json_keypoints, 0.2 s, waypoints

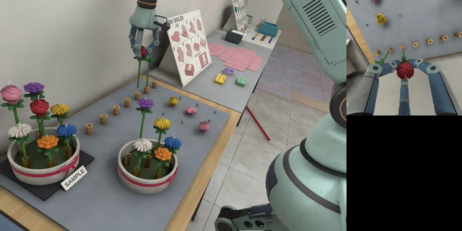R 587 -71 202, 0 0 -100, 69 72 0, 20, tips 0 -17 147, 17 10 147, -15 9 146. Base. Camera 186 638 512, 26 -79 -55, -89 -42 18
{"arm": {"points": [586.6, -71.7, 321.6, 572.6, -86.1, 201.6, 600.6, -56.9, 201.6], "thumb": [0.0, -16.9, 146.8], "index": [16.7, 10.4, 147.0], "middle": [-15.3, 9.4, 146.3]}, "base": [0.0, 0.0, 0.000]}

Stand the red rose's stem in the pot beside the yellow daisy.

{"arm": {"points": [560.8, 3.8, 341.6, 553.1, -5.3, 221.5, 569.0, 15.3, 221.7], "thumb": [0.0, -10.3, 144.0], "index": [9.7, 4.9, 143.8], "middle": [-11.5, 6.3, 144.4]}, "base": [-0.3, -0.1, 0.000]}
